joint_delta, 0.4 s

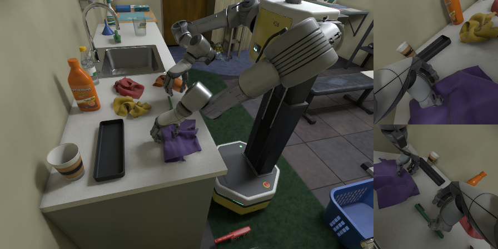R joints 60 42 -76 133 23 -88 85, 538 -21 1012, 10 3 -99, 95 28 11, 43, tips 14 21 134, 25 81 135, 6 81 135, -12 81 132. L joints 92 58 -128 116 17 -43 120, 635 193 943, 3 -3 -100, -100 9 -3, 44, tips 14 -20 134, 25 -81 135, 7 -81 136, -12 -81 131. Torso joints 791. Base. Camera 727 755 1505, -23 -72 -66, -96 28 3

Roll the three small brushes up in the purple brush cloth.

R499500499499499500500500t500500500i500499500m500500500r500500500 L514550524550534489451499t500500500i500499500m500500500r500499500 B500500500
